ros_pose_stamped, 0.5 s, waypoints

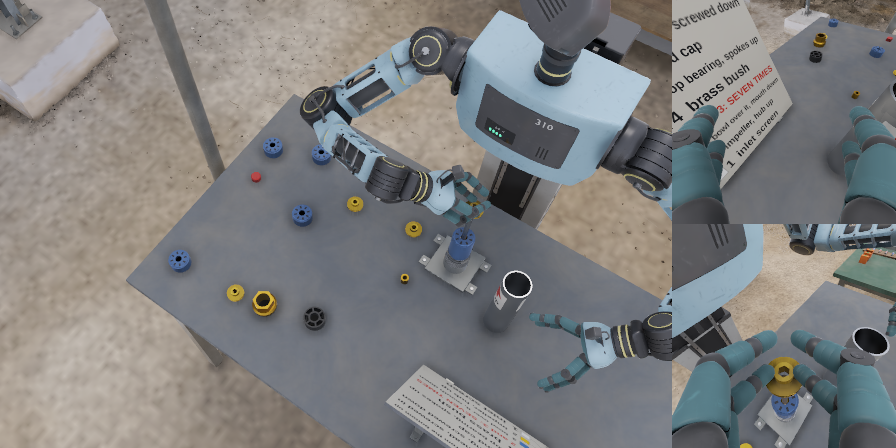R 258 -3 318, -52 69 -50, 80 60 0, 11, tips 19 -13 130, 19 14 130, -19 16 131, -19 -17 131. L 425 254 222, 48 -72 -50, -83 -56 0, 112, tips 19 66 131, 19 -66 131, -19 -66 131, -19 66 131. Base. Camera 923 154 1477, -35 -28 -89, -58 82 -3
right_pose: {position: {x: 0.2580, y: -0.0034, z: 0.3179}, orientation: {x: -0.388, y: -0.775, z: -0.220, w: 0.447}}
right_gripper: {position: 0.0109}
right_thumb: {thumb_x: 0.0186, thumb_y: -0.0134, thumb_z: 0.1303}
right_index: {index_x: 0.0186, index_y: 0.0138, index_z: 0.1304}
right_middle: {middle_x: -0.0186, middle_y: 0.0164, middle_z: 0.1308}
right_ring: {ring_x: -0.0186, ring_y: -0.0170, ring_z: 0.1307}
left_pose: {position: {x: 0.4246, y: 0.2538, z: 0.2219}, orientation: {x: 0.765, y: -0.406, z: 0.441, w: 0.235}}
left_gripper: {position: 0.1117}
left_thumb: {thumb_x: 0.0186, thumb_y: 0.0661, thumb_z: 0.1311}
left_index: {index_x: 0.0186, index_y: -0.0661, index_z: 0.1311}
left_middle: {middle_x: -0.0186, middle_y: -0.0661, middle_z: 0.1310}
left_ring: {ring_x: -0.0186, ring_y: 0.0661, ring_z: 0.1310}
base: {forward: 0.0000, left: 0.0000, turn_left: 0.000}

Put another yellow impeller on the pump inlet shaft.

right_pose: {position: {x: 0.2582, y: -0.0038, z: 0.2432}, orientation: {x: -0.387, y: -0.776, z: -0.223, w: 0.445}}
right_thumb: {thumb_x: 0.0186, thumb_y: -0.0141, thumb_z: 0.1308}
right_index: {index_x: 0.0186, index_y: 0.0134, index_z: 0.1303}
right_middle: {middle_x: -0.0186, middle_y: 0.0136, middle_z: 0.1301}
right_ring: {ring_x: -0.0186, ring_y: -0.0149, ring_z: 0.1305}
left_pose: {position: {x: 0.4246, y: 0.2536, z: 0.2219}, orientation: {x: 0.765, y: -0.406, z: 0.441, w: 0.235}}
base: {forward: -0.0002, left: -0.0001, turn_left: 0.000}
